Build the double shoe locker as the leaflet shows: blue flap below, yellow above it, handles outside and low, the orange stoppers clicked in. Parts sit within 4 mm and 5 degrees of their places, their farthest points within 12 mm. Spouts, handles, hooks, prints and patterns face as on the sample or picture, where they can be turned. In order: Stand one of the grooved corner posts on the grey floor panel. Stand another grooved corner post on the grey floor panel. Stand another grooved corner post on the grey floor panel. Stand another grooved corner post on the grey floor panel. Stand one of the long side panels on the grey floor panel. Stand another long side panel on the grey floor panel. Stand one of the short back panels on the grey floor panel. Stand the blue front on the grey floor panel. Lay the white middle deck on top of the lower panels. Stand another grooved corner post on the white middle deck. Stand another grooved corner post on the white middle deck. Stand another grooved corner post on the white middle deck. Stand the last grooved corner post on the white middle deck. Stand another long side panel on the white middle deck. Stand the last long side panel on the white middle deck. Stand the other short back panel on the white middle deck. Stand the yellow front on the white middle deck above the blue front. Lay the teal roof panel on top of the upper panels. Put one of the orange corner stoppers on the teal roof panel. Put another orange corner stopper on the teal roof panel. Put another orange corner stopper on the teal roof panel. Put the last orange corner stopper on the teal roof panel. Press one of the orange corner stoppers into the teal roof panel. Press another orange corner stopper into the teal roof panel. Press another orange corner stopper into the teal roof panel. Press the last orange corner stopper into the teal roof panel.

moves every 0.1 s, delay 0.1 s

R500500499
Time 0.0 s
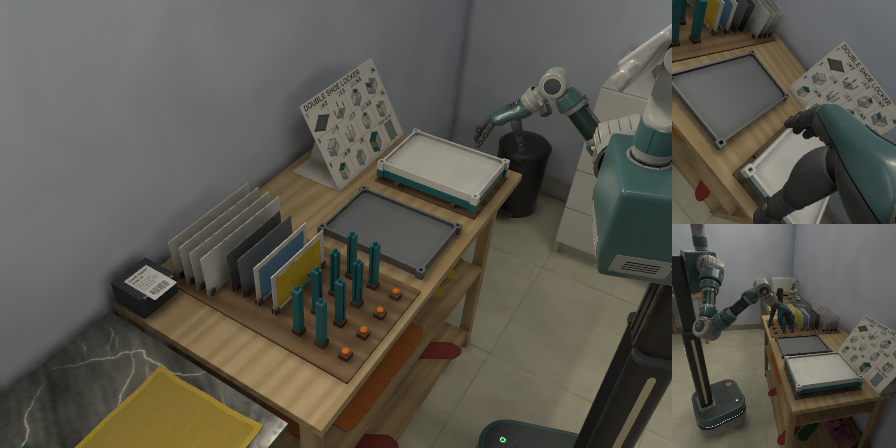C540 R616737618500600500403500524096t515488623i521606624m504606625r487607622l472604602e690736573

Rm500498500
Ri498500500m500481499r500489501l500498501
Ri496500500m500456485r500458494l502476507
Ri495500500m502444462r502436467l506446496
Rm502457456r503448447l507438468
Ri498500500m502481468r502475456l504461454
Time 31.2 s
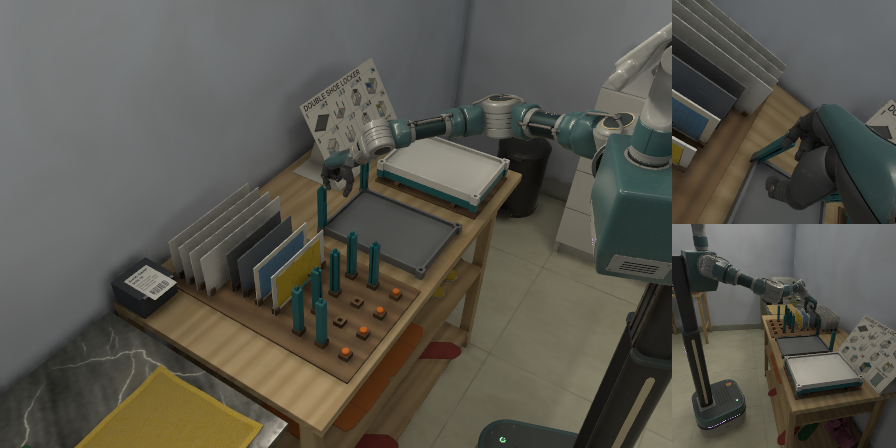C540 R503754587497600500416498555023t515521624i515574625m506543574r490540566l478539559e607701596

R529504452
R529503452499500499500
R528503454e500504498
R527503456
R523502461500500499500
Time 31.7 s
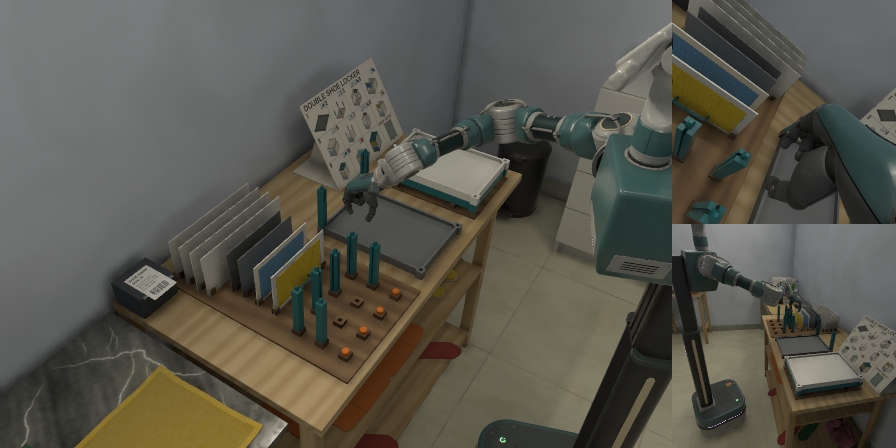C540 R518756563499600500416499555023t515521624i515574625m506543574r490540566l478539559e610704596

R520502467
R514501476
R510500485500500499500
R505500492
hold
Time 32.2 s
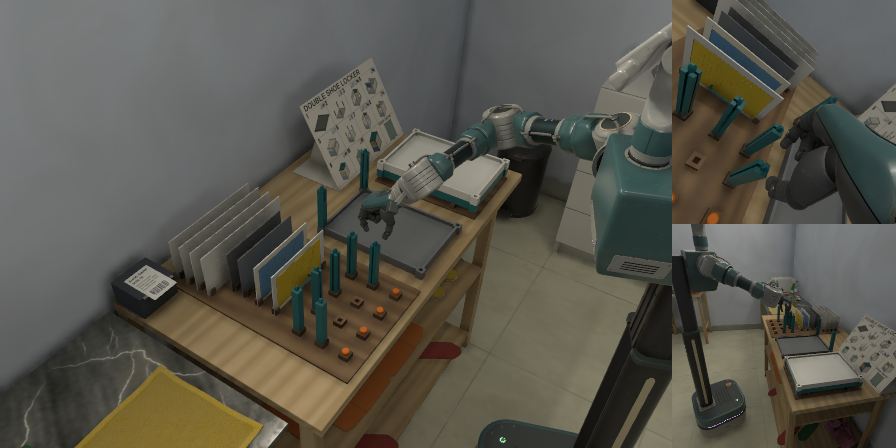C540 R527757549500600500417500555023t515521624i515574625m506543574r490540566l478539559e609707594

hold
hold
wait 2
R500500499
hold
hold
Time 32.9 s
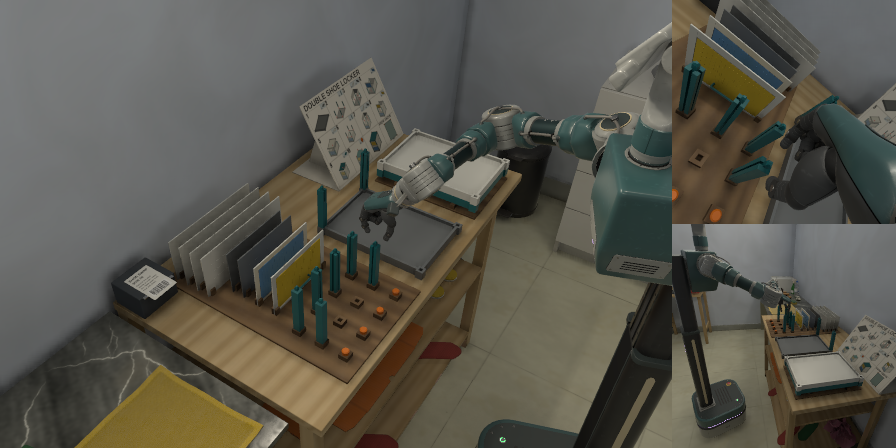C540 R527757548500600500416501555023t515521624i515574625m506543574r490540566l478539559e608707594

hold
R500507499
R500515499
R500521499499501500500
R500521500
R501518500
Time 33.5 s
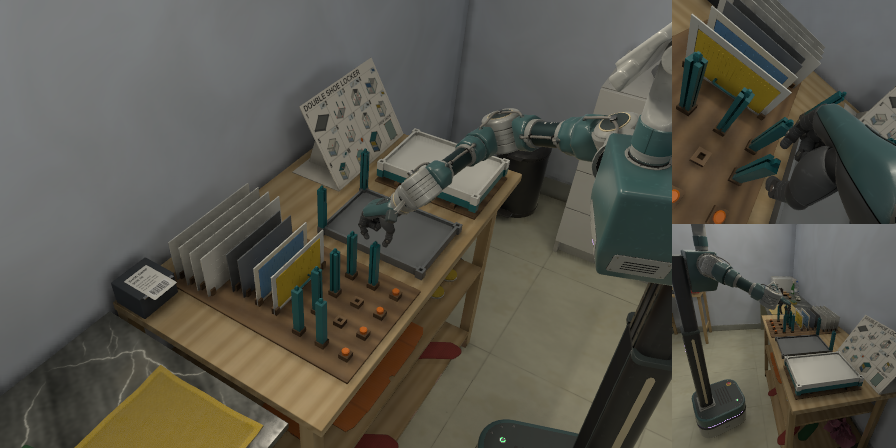C540 R527763548500600499417501556023t515521624i515574625m506543574r490540566l478539559e609710593

R502513499
R501506499e499500500
hold
hold
hold
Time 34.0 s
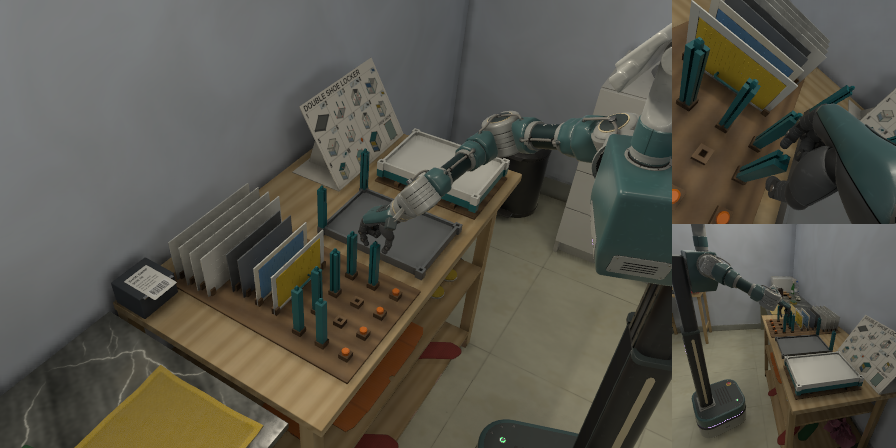C540 R527768548500600499417501556023t515521624i515574625m506543574r490540566l478539559e609712592

Rt501501501i500497500
Rt501504501i500495500
Rt500504500
Rt500505500i500495500
R501500499t500505500i500495500
Ri500495500
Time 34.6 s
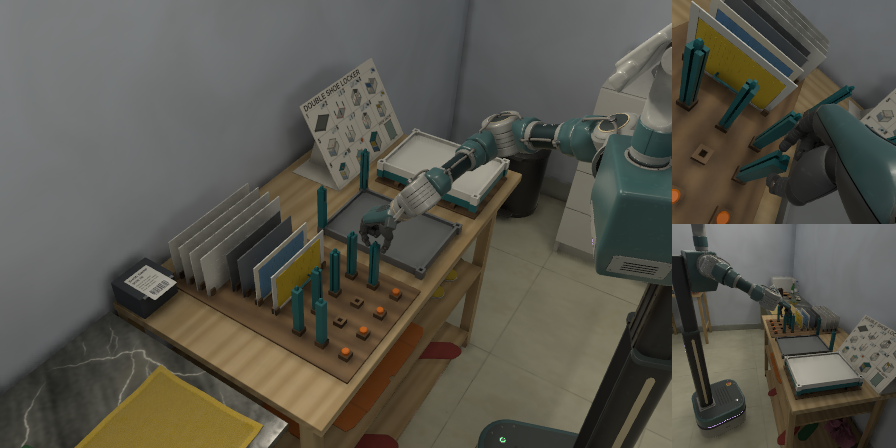C540 R527768548500600499417501556016t515525624i515568625m506543574r490540566l478539559e609711592

Rt500504500i500495500
Rt500505500i500495500
Rt500505500i500495500
Rt499505500i500494500
Rt500504498i501494498
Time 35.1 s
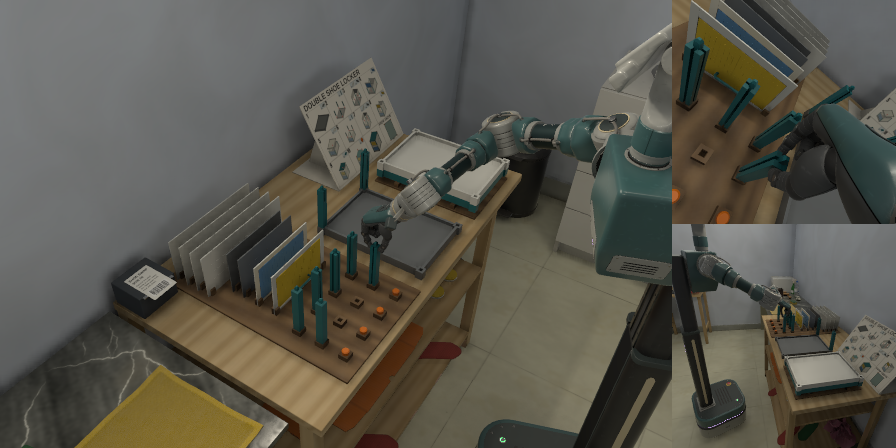C540 R527768548500600499417501556008t515531625i515563626m506543574r490540566l478539559e609711592

Rt501510496i502490496m500500497r500500497l501500498
R500499498t502515495i503486495
R500492498i502487496m500500497r500500497l501500497
R501483499m500500497r500500497
R506475504i501487495m500500497r500500497l501500498
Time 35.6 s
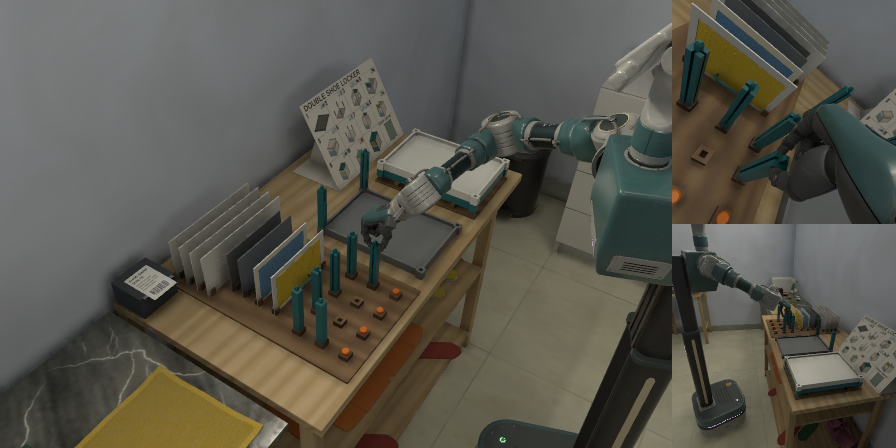C540 R527766548500600498417501556006t515532624i516561625m506544571r490540563l479540557e609711592

R512473509m500500497r500500497l500500498
R524480519
R535490529m500500497r500501497l500500498e538484525
R542497535e548482527
R542498535m500500497r500501497l500501498e549480524
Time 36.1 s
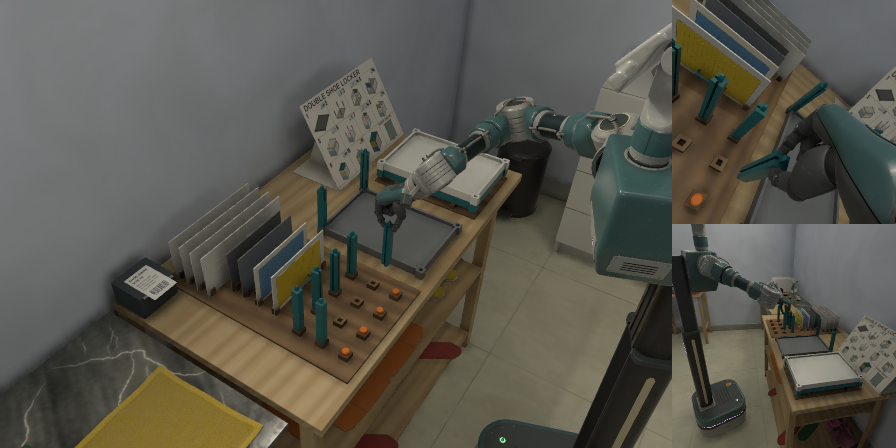C540 R537757558500600499417501556006t515532624i515561625m506544567r490540559l479540554e618705600

R541499534
R541498534m500500497r500501498l500501498
R541498534
R541498534
R541498535m500501499r499502499l500501499
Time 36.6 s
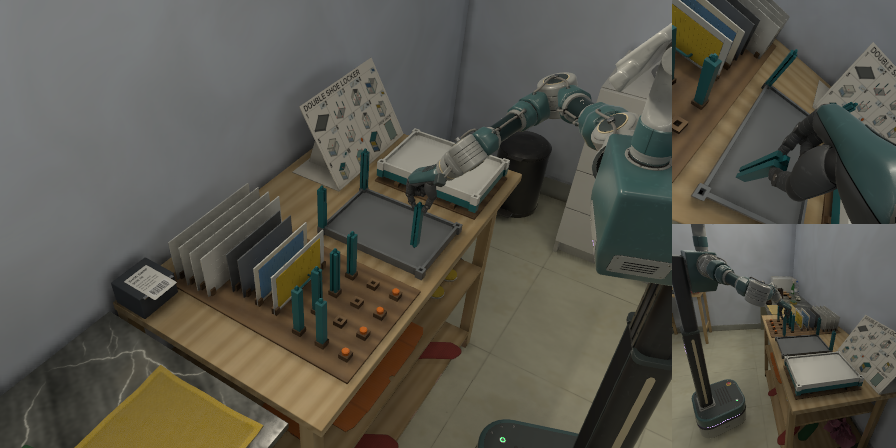C540 R558757577500600499417501556006t515532624i515561625m506544563r490541556l478541551e645694610

R541498535
R541498535
R542498534
R541498534
R539499532
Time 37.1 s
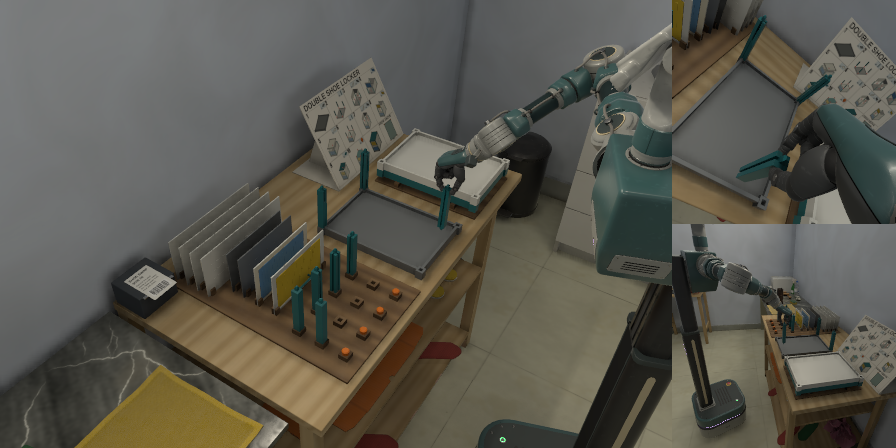C540 R579756595500600499417501556007t515532624i515561625m507545562r490543556l478542551e670676610

R533503527
R525507521
R514511512
R505512504
R501508499
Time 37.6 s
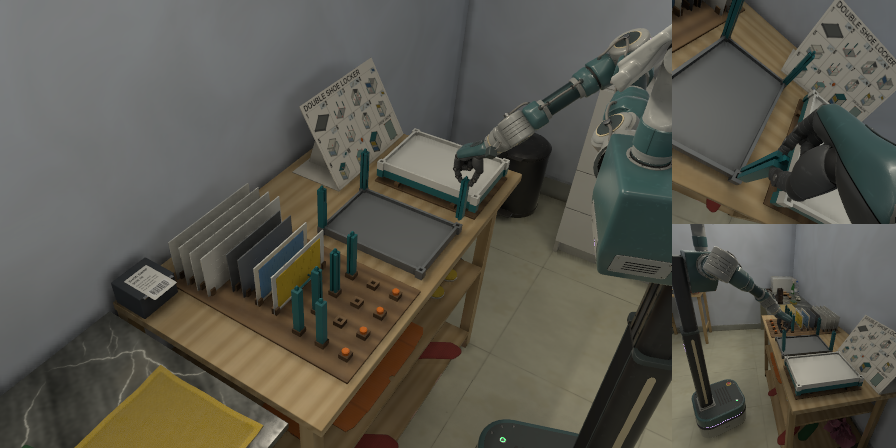C540 R592760607500600499417501556007t515532624i515561625m507545562r490543556l478542551e682664605

hold
R500499499501500500500
hold
hold
R500503500500501500500
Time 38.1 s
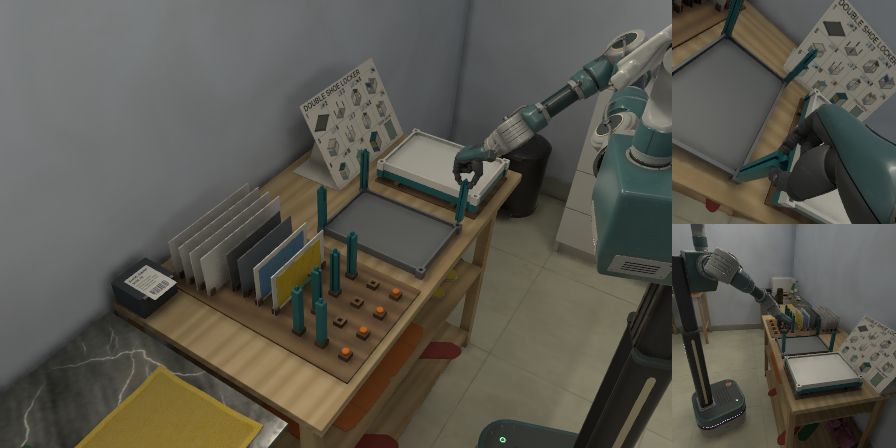C540 R592761607500600499417500556007t515532624i515561625m507545562r490543556l478542551e681665606

R499506501499501499500
R499508501
R499507500
R500507499
R501506499
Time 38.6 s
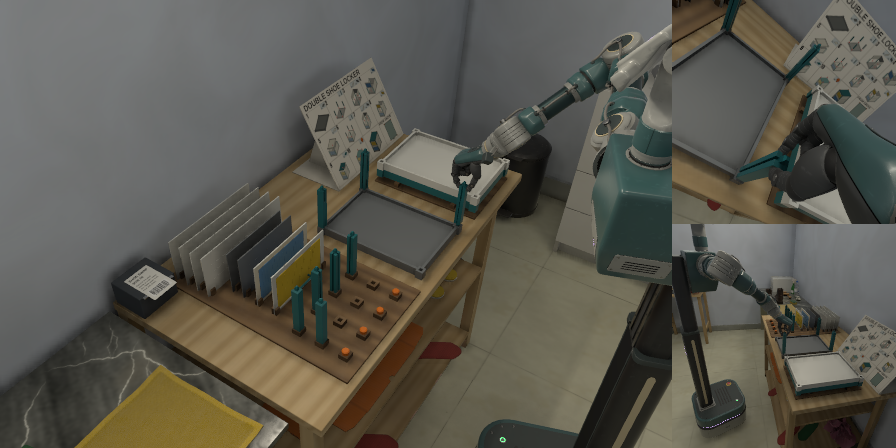C540 R591764608501600498417502556007t515532624i515561625m507545562r490543556l478542551e679667607

R501504499
R501502498
hold
hold
R502505499500501500500t502518494i503483494m500500501r500500501l501500501
R502509500499501501500t504530487i506471487
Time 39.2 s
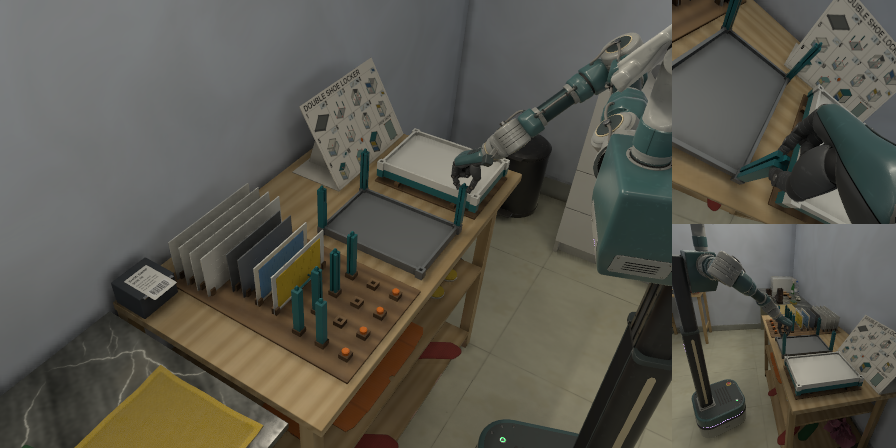C540 R591765607501600498417502556007t515532624i515561625m507545562r490543556l478542551e678668607

R503512499t505539480i508463479
R502513499t505539480i508462479
R502513498i508462478
R502513498r500500499l500500499
Rt505538480
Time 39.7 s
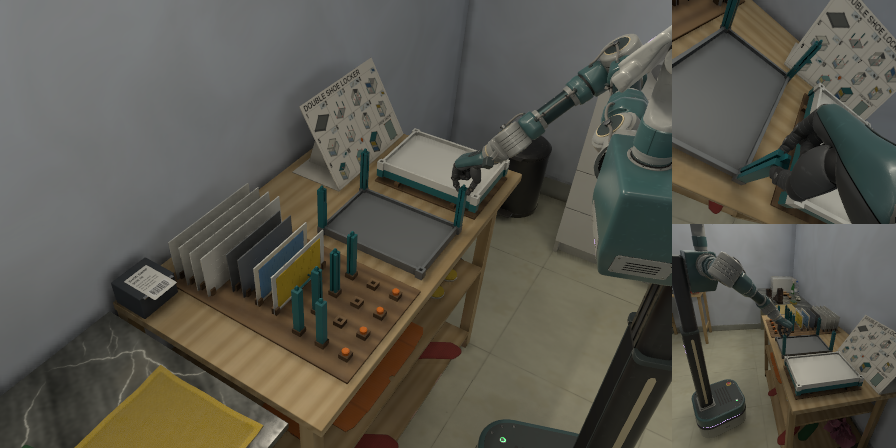C540 R592768608499600498418500557005t515534623i516561625m507545563r490543557l478542552e678668607

R502512498
hold
hold
R502506499t502520492i503479492
R502501499t500499500i500499500
R501500499i500501500
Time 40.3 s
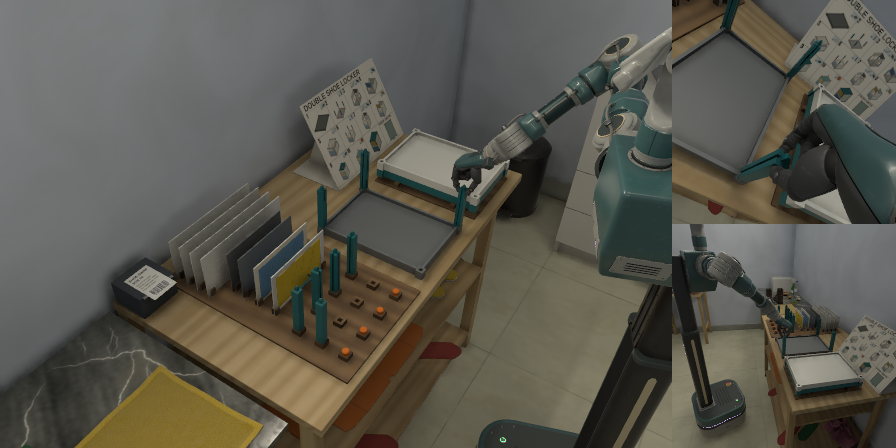C540 R592768607499600498418500557005t515534623i515562625m507545563r490543556l478542551e678668607

Rt500499500i500502500
Rt500499500i500502500
R501500497t500498500i500502500
Rt500490500i500509500m500500502r500500503l500499503
Rt500489501i500512500m500497505r500499504
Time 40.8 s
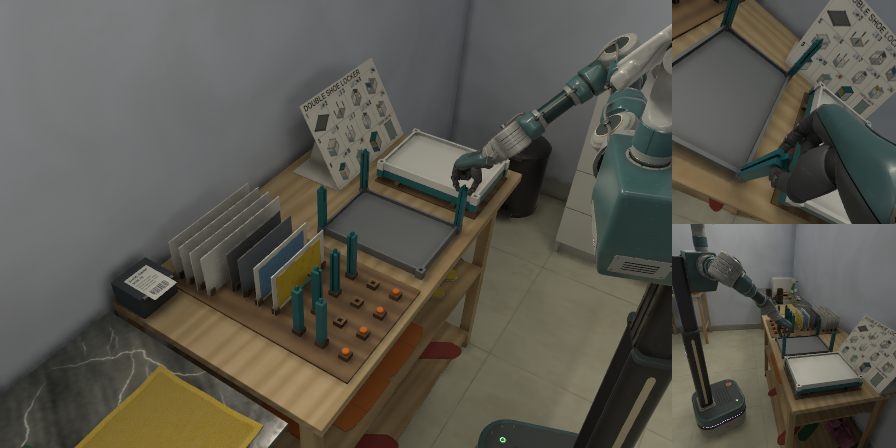C540 R592768608500600497418501557009t515531624i515565625m507545563r490543556l478542551e678668607

Rt500492501i500508500m500498508r500498507l501498506
R500498499i500502500m500499507l500499503
R499489499t500499500i500498500m500501506r500500504l500500503
R498479498r500500502l500500502
R492471491501496500500r500500502
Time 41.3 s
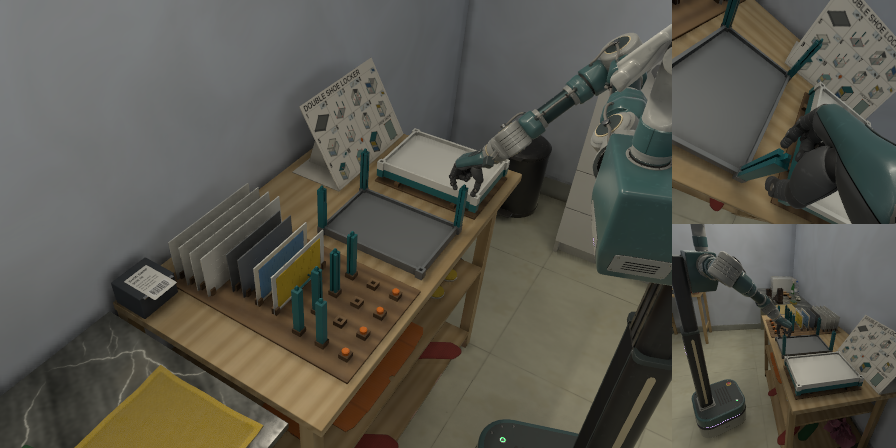C540 R592766607500600497418502557023t515521625i515574625m507543572r490541563l478540556e679667607

R483471481500492500500e503500499
R472481470500487500500r500500502l501500501
R464492461500484500500
R461500456500482500500r500499501
R461500455500482500500l500499501
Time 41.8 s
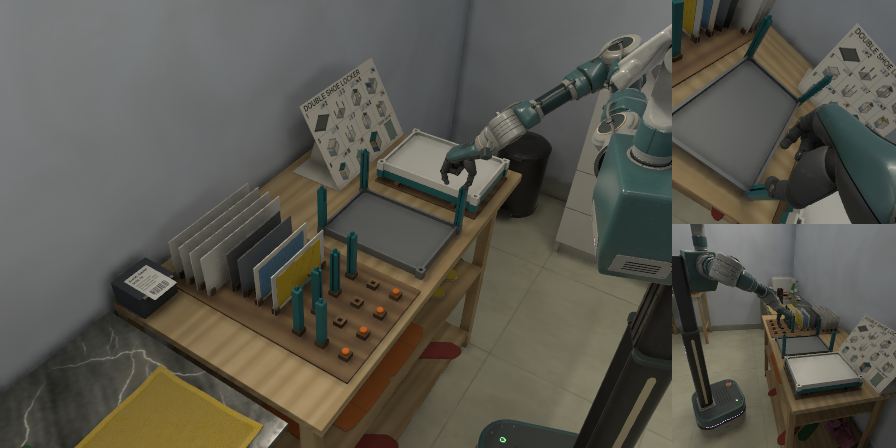C540 R582755597500600498410501543023t515521624i515573625m507543574r490541566l479540559e676670608

R461500456500482500500
R461499456500482501500
R462499456500482501500
R462499456500482501500
R462500456500482500500
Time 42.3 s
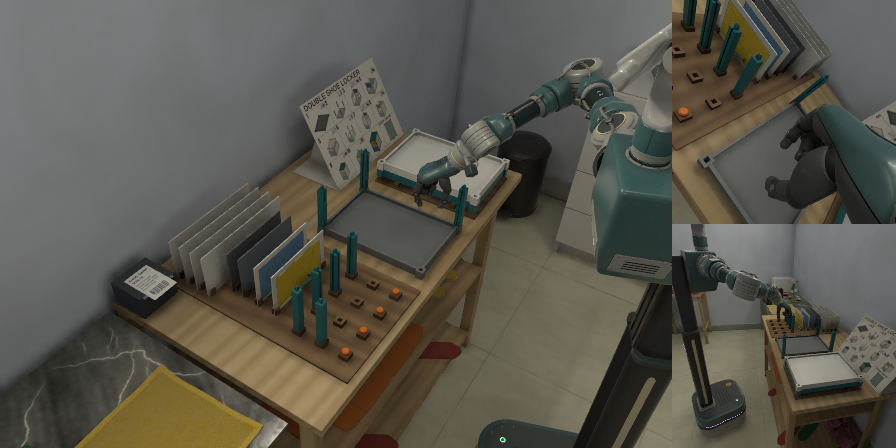C540 R561755574500600498401501512023t515521624i515573625m507543574r490540566l478539559e657686611

R461499456500482500500e452522493
R461499456500482501500
R462499456501482501500
R463500455500482501500
R462499456500482501500
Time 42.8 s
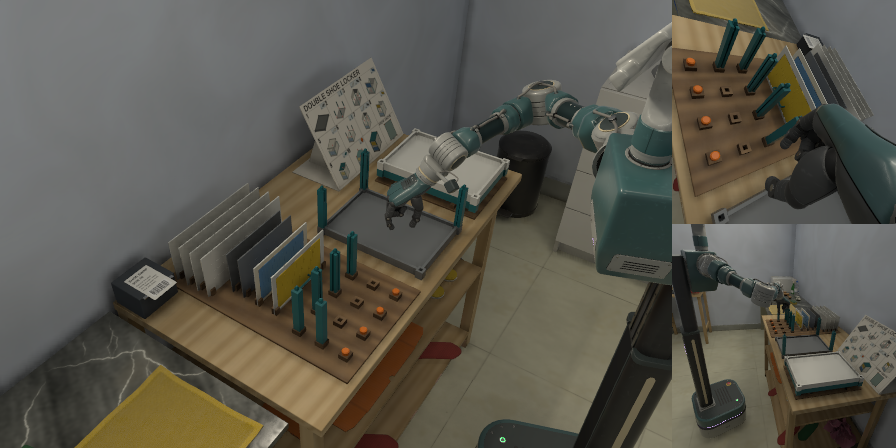C540 R541755552501600499402500480023t515520624i515573625m507543574r490540566l478539559e632699607

R462499456500482500500
R462499456500482500500e451505475
R462499456500482501500
R462499457500482501500
R462499456500482501500
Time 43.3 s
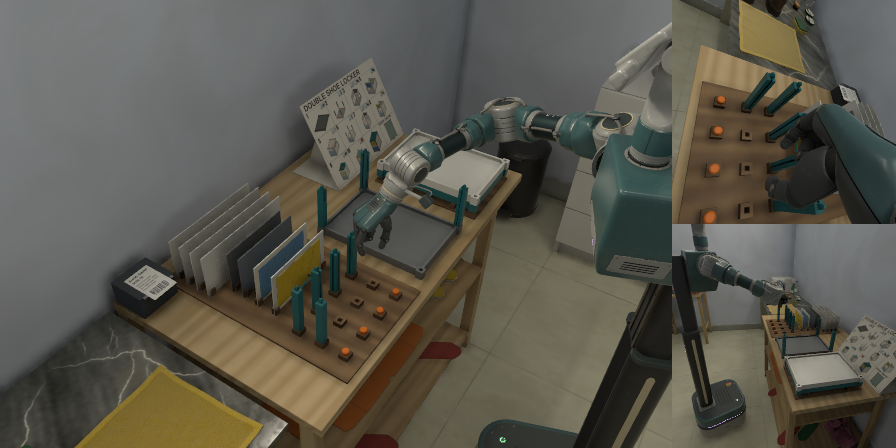C540 R521755530501600499413500450023t515520624i515573625m507543574r490540566l478539559e607703595

R462499456500482501500
R462499457500482501500
R464499458500483501500
R468498462500485501500
R473499469500487501500
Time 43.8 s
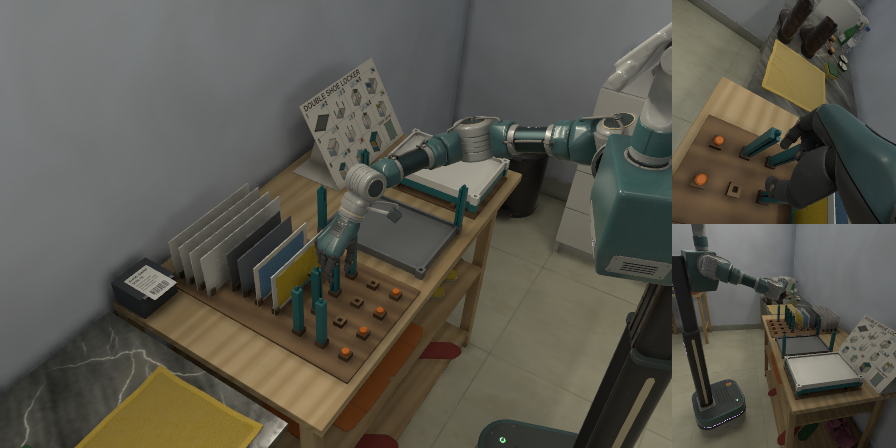C540 R502755508501600499433500425023t515520624i515573625m507543574r490540566l478539559e585705573

R483503479500491501500
R491507488500495501500
hold
hold
R501500499
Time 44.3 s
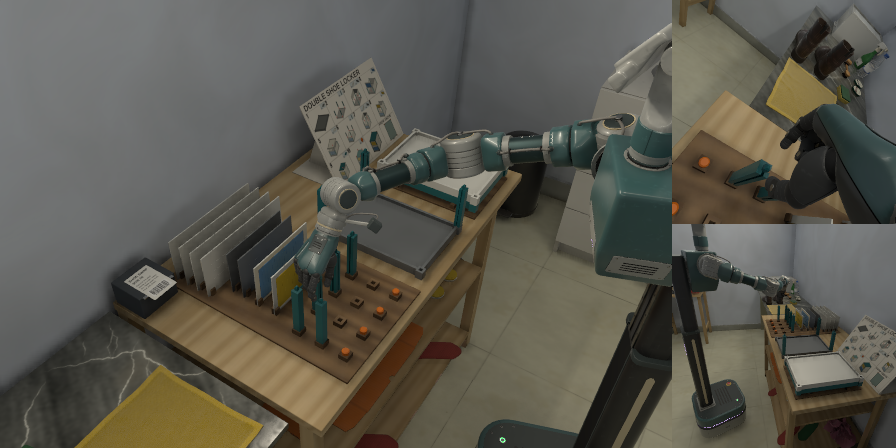C540 R493757498500600499445499417023t515520624i515573625m507543574r490540566l478539559e577705559

hold
R501501498
R501507499
R501514500501501500500
R501521500e502505496
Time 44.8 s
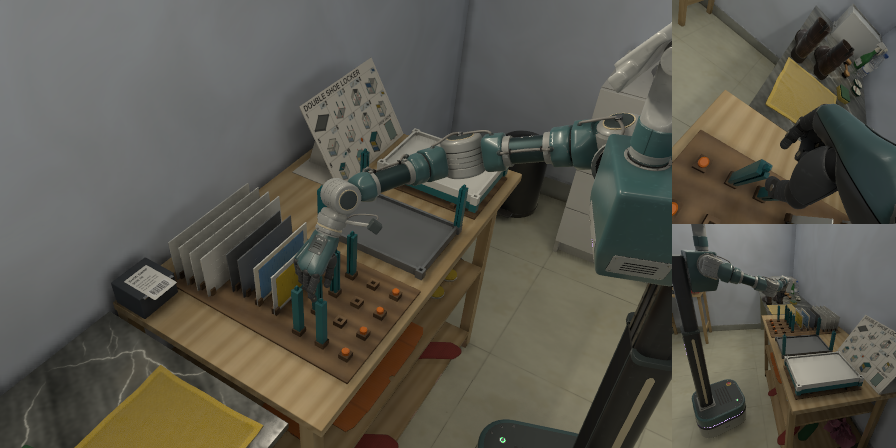C540 R493758498500600499445499417023t515520624i515573625m507543574r490540566l478539559e577705558

R501522500
R502519500500501500500
R502513499
R501506499
R501502499
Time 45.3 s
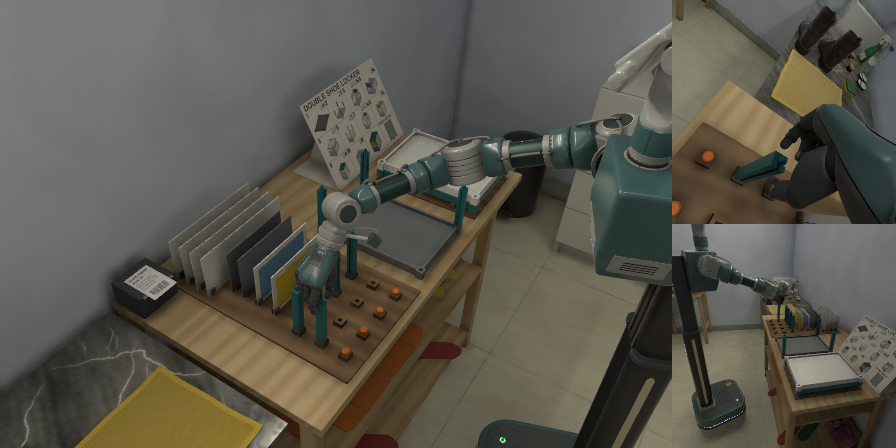C540 R493768499500600499443499418023t515520624i515573625m507543574r490540566l478539559e578709557

hold
hold
Rt500503500i500498500
Rt500505500i500496500
Ri500496500
Rt500504500i500496500
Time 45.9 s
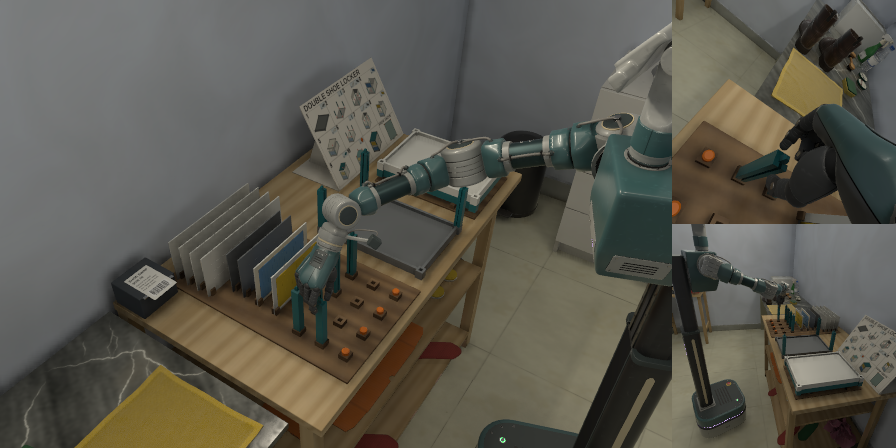C540 R493768499500600499443499418019t515524624i515571625m507543574r490540566l478539559e578709557

Rt500504500i500496500
Rt500504500i500496500
Rt500504500i500496500
Rt500504500i500496500
Rt500504500i500496500
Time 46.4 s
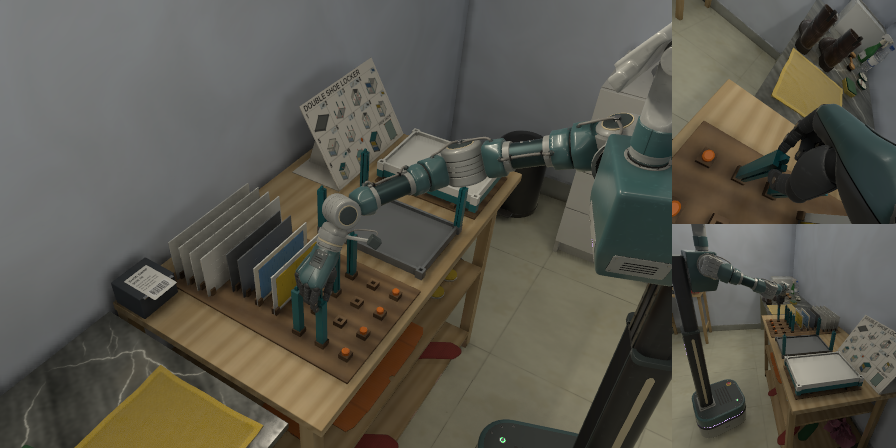C540 R493768499500600499443499418010t515529624i516565625m507543574r490540566l478539559e578709557

Rt500504500i500495500
Rt500501500i500499500
Rt501506498i501494498m500500499r500501499l501500499
Rt501511496i502489496m500500497r500500497l501500497
Rt501514495i502486495
R501498498t501513496m500500497r500500497
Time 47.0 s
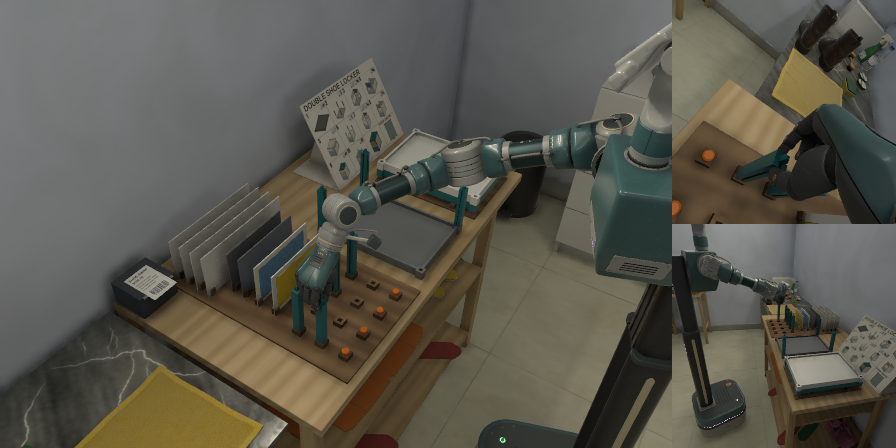C540 R493768499500600499443499418006t515532624i516562625m507544573r490540565l479539558e578709557

R501491498t501513496m500500497r500500497l501501497
R502483499m500500497r500500497
R506475504m500500497r500500497
R514474510m500500497r500500497l500500498
R525480521
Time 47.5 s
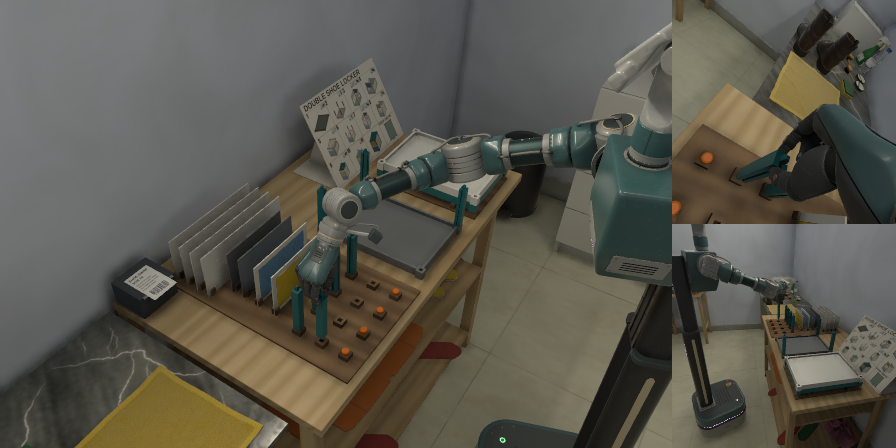C540 R494763499500600499443499418006t515532624i516562625m507544568r490540560l479540554e578707559

R536491531m500500497r500501497l500500498
R542498536e532501546
R543499536e535499544
R543499535500499499500m500501498r499501499l500501499e536498540
R542499535e539498537
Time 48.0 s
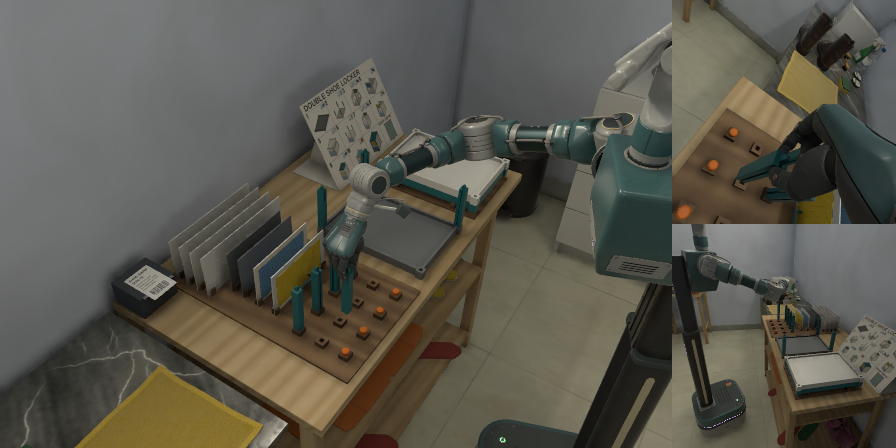C540 R511757515499600499443499418006t515532624i515562625m507544565r490541557l479540552e592706581

R542498535e540496534
R542499535r500502499l500501499
R542499535
R542499536
R542498536500499499500
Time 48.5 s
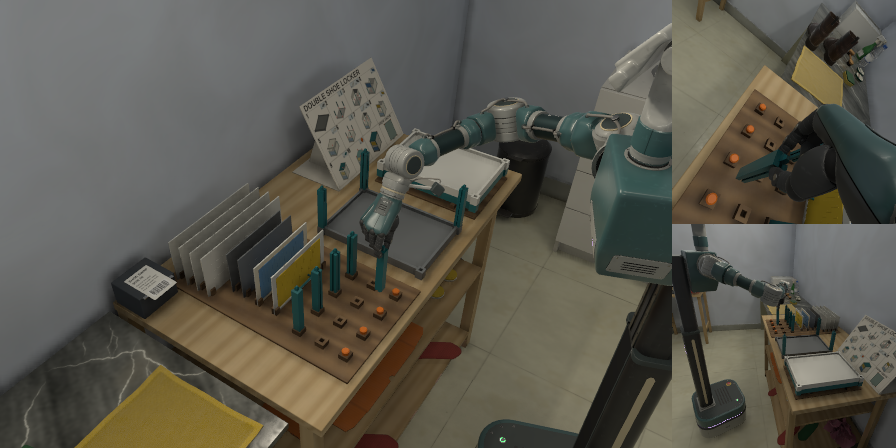C540 R532757534499600500444499417006t515532624i515562625m507545563r490543556l478541551e614703598

R542498535
R541498534
R539499533
R534503528
R526508521
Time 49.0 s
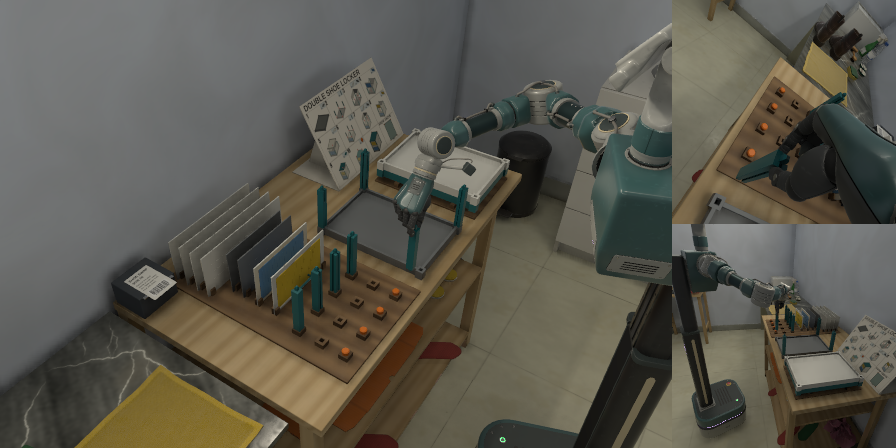C540 R553756553500600500444499417006t515532624i515562625m507545563r490543556l478542550e638697609

R515511511
R506512504
R501508500
hold
R501500498
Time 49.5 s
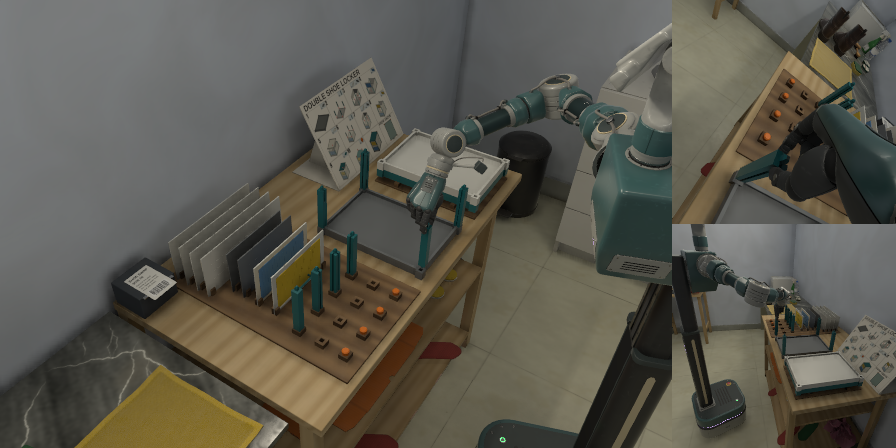C540 R560761559500600500444500417006t515532624i515562625m507545563r490543556l478542550e645695610

hold
hold
R500500501
R499502502499501500500
R499504502
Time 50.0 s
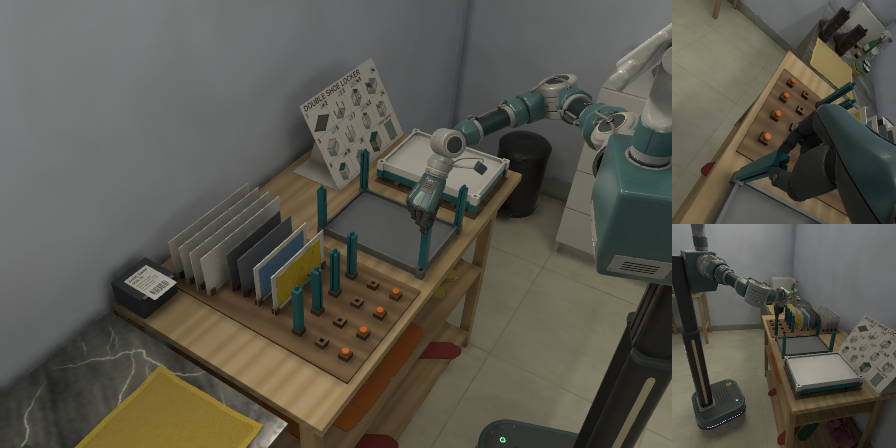C540 R560762559500600500444500417006t515532624i515562625m507545563r490543556l478542550e645695610

R500504500
R500504498
R501505498
R501506499
R501506499
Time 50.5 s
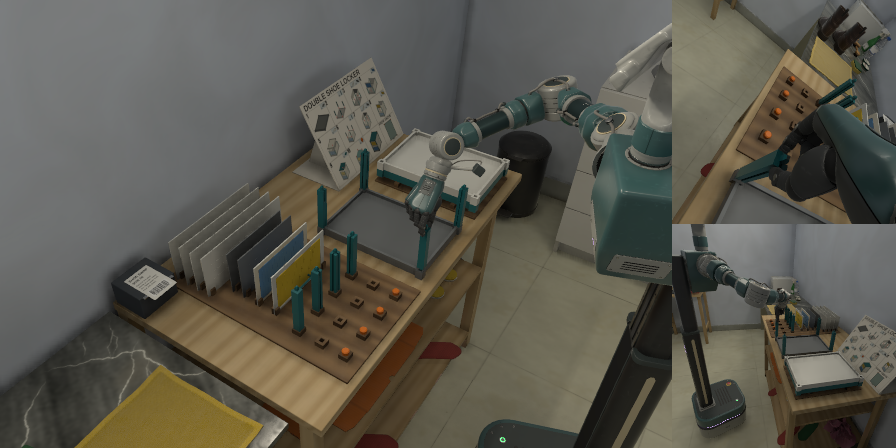C540 R559764560500600499444499417006t515532624i515562625m507545563r490543556l478542550e645696610

hold
R501502499
R501502499
hold
Rt502517494i503484494l500500501
R501505499t503530487i505472487m500500501r500500501e499499500
R502508500500500500500t505539480i508463480e499499500
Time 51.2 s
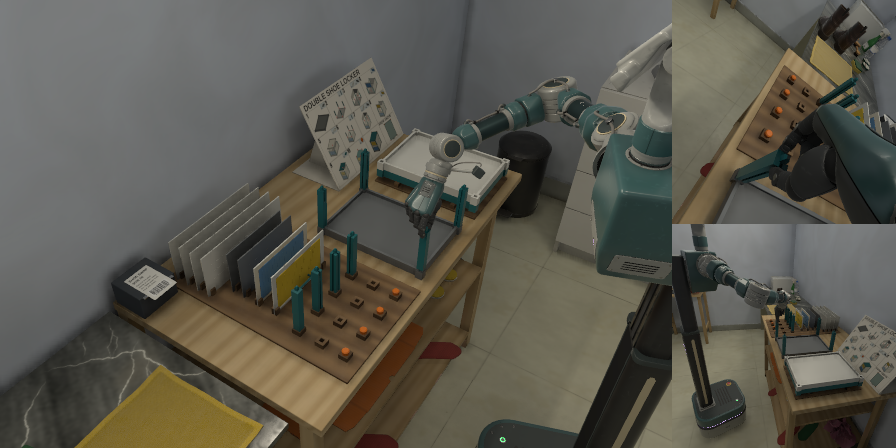C540 R559765560500600499444499417006t515532624i516562625m507545563r490543556l478542551e645696609

R502510501i507463479
R503512501i507462479m500500499r500500499
R503514500
R503514499
R503512499
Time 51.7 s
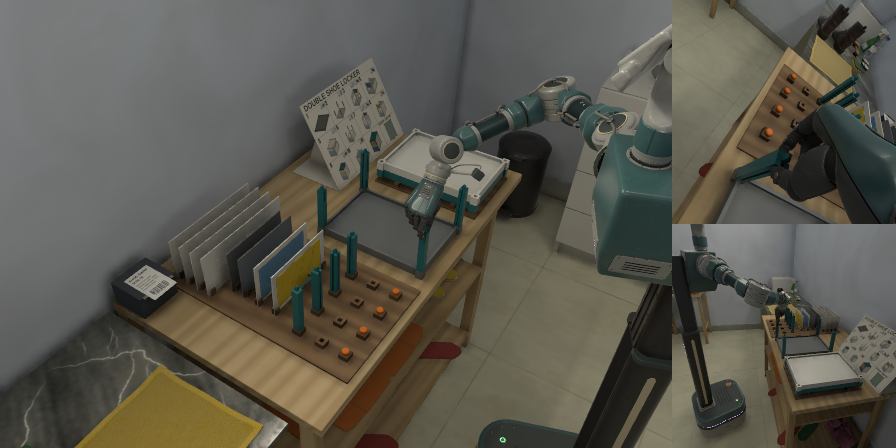C540 R559767560499600498443498418004t514534623i516562625m507545563r490543556l478542551e644696609

hold
hold
R503506500t504529487i505470486
R503501500t501510497i501489497
R502500500t500499500i500501500
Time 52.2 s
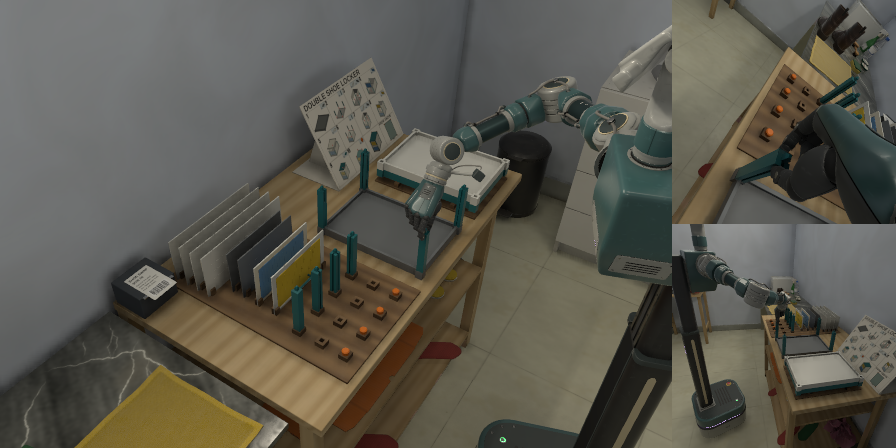C540 R559767560499600498443498418004t514534623i516562625m507545563r490543556l478542551e645696609

Rt500499500i499501500
Rt500499500i500501500
Rt500498500i500501500
Rt500493500i500505500m500500502r500499501l500499501
Rt501487501i500511500m500499506r500497503l500500503
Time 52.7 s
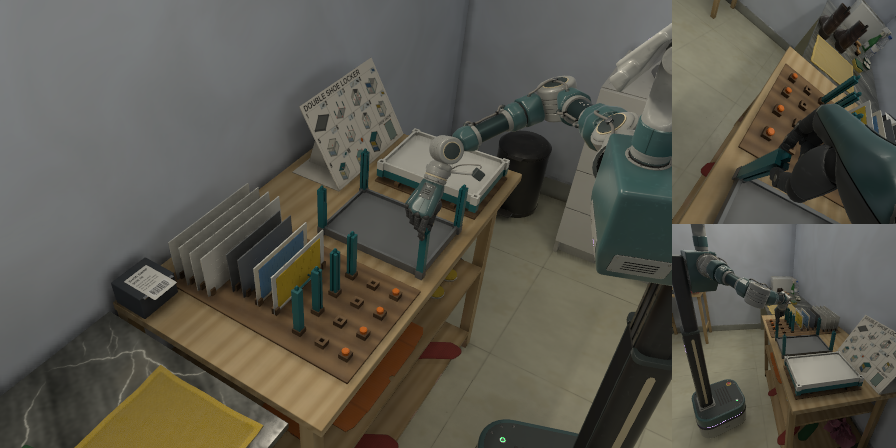C540 R559767561500600498444499417008t514532623i515565625m507545563r490543556l478542551e645696610

Rt501490501r500498506l501498505
R501498498i500504500m499500506r500499504l501499503
R500490498m499500506r500500503l501498504
R499479498r500500502l501499504
R499465498r500500502l501499503
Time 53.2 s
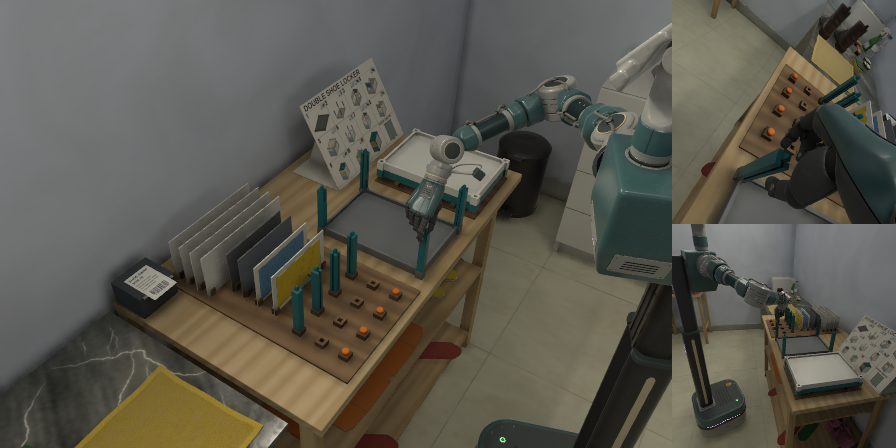C540 R560766561500600499444499417024t515520624i515574625m506544571r490540561l478540556e645696610

R501455497r500500502
R501448498m500500501r500500502l500500501
R501447498r500500502
R501453498r500500502
R501462499
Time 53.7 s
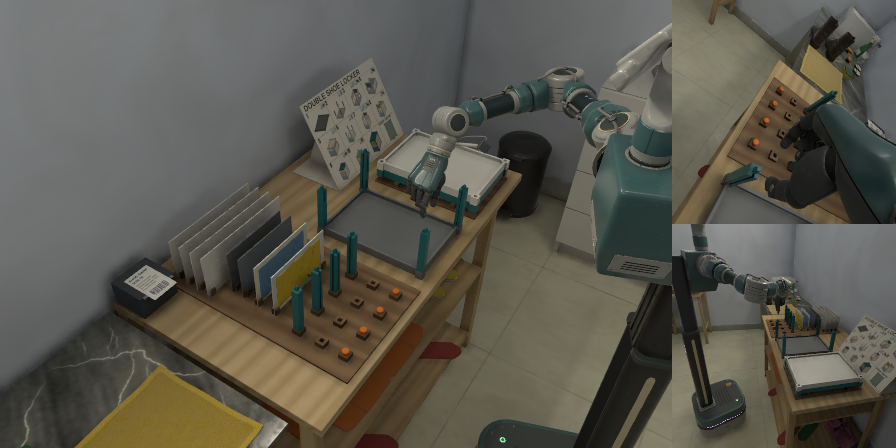C540 R559744560500600499444499417024t515520624i515574625m506544574r490540565l479539559e647689611

R501473499
R501481499
hold
R501497499
hold
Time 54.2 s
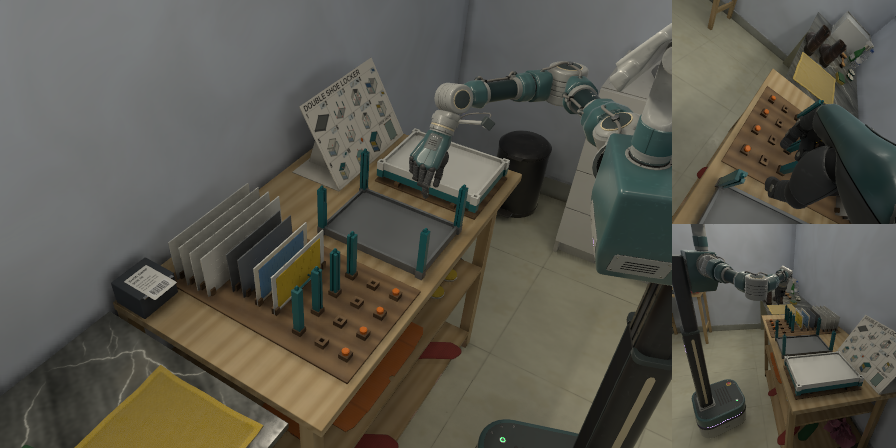C540 R560731561500600499444499417024t515520624i515574625m506543574r490540566l479539560e647686611

hold
B502501502
B509505509
B518511519
B528517530
B537523540
